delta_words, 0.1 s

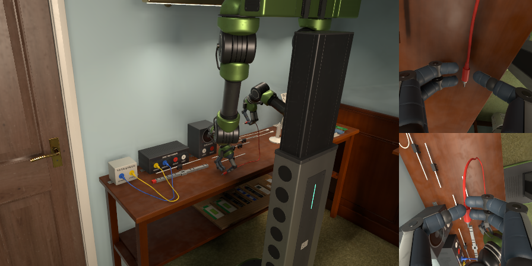R 294 579 1648, 3 98 19, 47 15 -87, 1, tips 0 -8 127, 12 8 130, -12 12 131. L 160 806 1483, 1 100 -4, 74 -4 -67, 21, tips 0 20 130, 12 -18 131, -12 -18 131. Base. Camera 820, 1 37 93, 100 -2 0

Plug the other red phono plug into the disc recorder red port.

R right 0 close 1t500515490i500487492m500484491 L right 1 down 7 near 1 tipaway 1 tipright 1 close 1t500500500i500500500m500500500 B500500500
